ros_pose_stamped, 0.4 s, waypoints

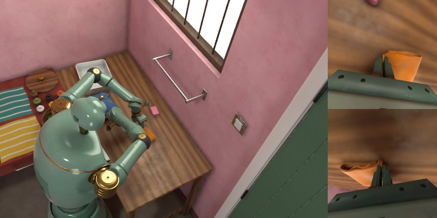R 458 133 22, 40 -19 -90, 1 98 -21, 4. L 548 138 21, 16 -21 -96, 0 -98 21, 5. Base. Camera -169 -821 1672, 43 47 -77, 82 -56 12
right_pose: {position: {x: 0.4575, y: 0.1330, z: 0.0225}, orientation: {x: -0.018, y: 0.973, z: -0.103, w: 0.204}}
right_gripper: {position: 0.0043}
left_pose: {position: {x: 0.5481, y: 0.1376, z: 0.0209}, orientation: {x: 0.991, y: 0.010, z: 0.082, w: 0.107}}
left_gripper: {position: 0.0051}
base: {forward: 0.0000, left: 0.0000, turn_left: 0.000}

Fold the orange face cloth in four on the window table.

right_pose: {position: {x: 0.4593, y: 0.1237, z: 0.0403}, orientation: {x: -0.026, y: 0.975, z: -0.083, w: 0.202}}
right_gripper: {position: 0.0000}
left_pose: {position: {x: 0.5489, y: 0.1286, z: 0.0371}, orientation: {x: 0.991, y: 0.014, z: 0.081, w: 0.101}}
left_gripper: {position: 0.0001}
